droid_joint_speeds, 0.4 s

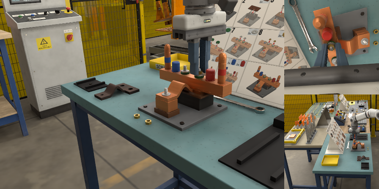R joints 32 46 70 0 64 -124, 621 -356 950, 0 0 -100, -100 -3 0, 17. Torso joints 480. Base. Camera 253 -817 1120, 40 84 -36, 89 -45 -6

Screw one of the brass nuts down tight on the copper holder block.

[0.00, 0.00, -0.01, 0.00, 0.01, -0.12, 1.00, 0.000, 0.000, 0.000, 0.000]
